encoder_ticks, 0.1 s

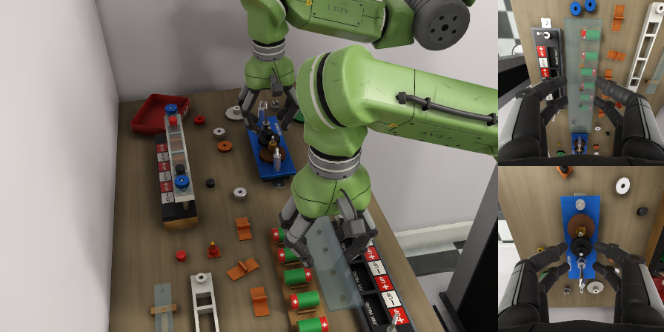R joints 2 -5 12 101 128 138 125, 425 -209 93, 0 0 -100, 100 0 0, 37, tips 19 -27 147, 18 26 146, -18 26 146, -18 -27 146. L joints -5 -25 56 78 126 140 -49, 425 167 151, -1 0 -100, 100 0 -1, 38, tips 18 27 146, 18 -27 146, -18 -27 146, -18 27 146. Torso joints 830. Base. Camera 587 585 683, -11 -74 -66, -98 17 -3
2072,1994,2182,3196,3504,3615,3475,37,19,-27,147,18,26,146,-18,26,146,-18,-27,146,1992,1762,2686,2935,3482,3646,1486,38,18,27,146,18,-27,146,-18,-27,146,-18,27,146,830,0,0,2048

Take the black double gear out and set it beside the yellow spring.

2073,2002,2151,3180,3551,3547,3521,37,19,-26,147,18,26,147,-18,27,147,-18,-27,146,1992,1763,2682,2936,3484,3643,1489,24,18,13,142,18,-7,140,-18,-7,140,-18,7,140,830,0,0,2048
